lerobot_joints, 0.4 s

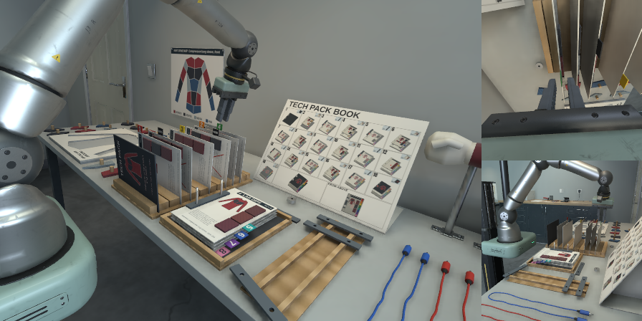R joints -14 31 -12 81 23 72 -94, 600 117 199, -5 26 -96, -100 0 5, 18. Torso joints 503. Camera 12 -493 349, 71 62 -33, 68 -73 8
{"j1.pos": -13.8, "j2.pos": 30.8, "j3.pos": -11.7, "j4.pos": 81.3, "j5.pos": 22.5, "j6.pos": 71.6, "j7.pos": -94.1, "grip.pos": 16, "t1.pos": 503.2}

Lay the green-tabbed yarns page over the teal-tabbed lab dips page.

{"j1.pos": -13.2, "j2.pos": 32.6, "j3.pos": -10.6, "j4.pos": 85.9, "j5.pos": 23.3, "j6.pos": 65.5, "j7.pos": -96.1, "grip.pos": 16, "t1.pos": 503.1}
